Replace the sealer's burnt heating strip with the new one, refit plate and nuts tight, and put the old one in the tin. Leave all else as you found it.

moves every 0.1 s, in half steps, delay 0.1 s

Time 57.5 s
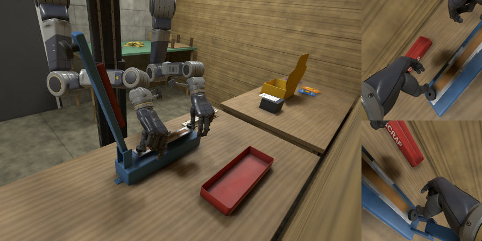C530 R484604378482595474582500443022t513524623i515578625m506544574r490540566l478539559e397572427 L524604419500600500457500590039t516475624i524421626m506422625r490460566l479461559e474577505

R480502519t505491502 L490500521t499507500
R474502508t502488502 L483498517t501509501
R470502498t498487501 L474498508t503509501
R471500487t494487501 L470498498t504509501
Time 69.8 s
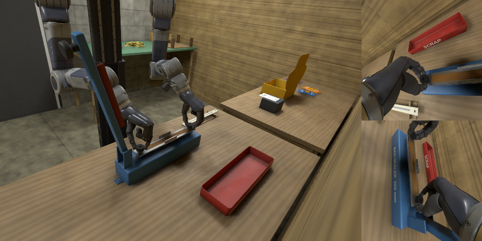C530 R474604384506595469598501522010t516528624i516563625m507544564r490541557l478541552e390576440 L518605429500600500405500531017t512471624i523437625m506440625r490459557l479460552e474577511

R493494496m500501499r500501499l500501499 L497490494
L497490494
Lt508478493m500509496r500498499l500499499
R499498499
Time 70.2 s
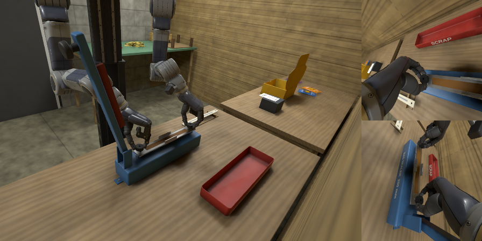C530 R473603384511595471593500536011t514528624i517563625m507545563r490542556l478542551e392575436 L518604429500600501401500515017t512471624i523437625m506440625r490458556l478459551e475577506

hold
Rt503518495i502479492r499501500 Lt506483495i499509497m500507497
R499496501 L497494491499500499500t502494499i500503499m500502499
R497490500 L497496491499508499500t500501500i500499500m500499500r500501500
